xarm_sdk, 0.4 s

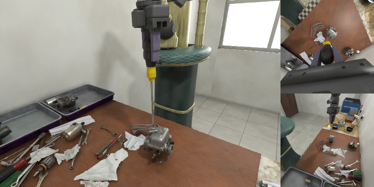R 540 237 343, 0 3 -100, 43 90 3, 33. Camera 923 502 437, -71 -57 -41, -62 79 -3
arm.set_servo_cartesian([540.0, 236.8, 343.1, 178.4, -0.9, 154.4])
arm.set_gripper_position(256)

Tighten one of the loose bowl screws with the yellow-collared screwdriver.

arm.set_servo_cartesian([540.6, 239.9, 342.8, 179.2, -1.2, 133.6])
arm.set_gripper_position(182)
